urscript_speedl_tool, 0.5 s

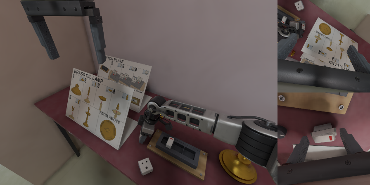R 19 507 341, -25 97 4, -17 0 -99, 68. L -139 84 255, 0 100 0, -98 0 21, 110. Base. Head 12 36. Camera 544, 0 59 81, 100 0 0

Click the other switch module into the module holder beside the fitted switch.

speedl(in_tool([0.000, 0.001, 0.001, 0.01, 0.00, 0.00]), a=5) # right
rq_move(203) # right
speedl(in_tool([0.000, 0.000, 0.000, 0.00, 0.00, 0.00]), a=5) # left
rq_move(0) # left
set_base([0.000, 0.000, 0.000])
set_head([0.00, 0.00])
